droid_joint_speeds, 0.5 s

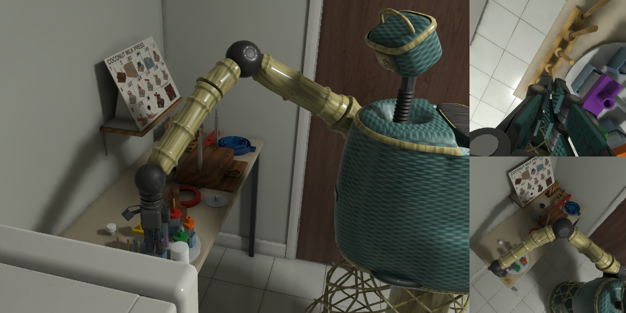R joints 123 -4 44 85 139 53 53, 746 183 136, -1 3 -100, 9 -100 -3, 5. Torso joints 582. Camera 426 1236 1005, 7 -88 -46, -100 -9 2

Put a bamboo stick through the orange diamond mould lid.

[0.15, 0.07, 0.05, 0.03, 0.08, 0.13, -0.05, 1.00, 0.001]
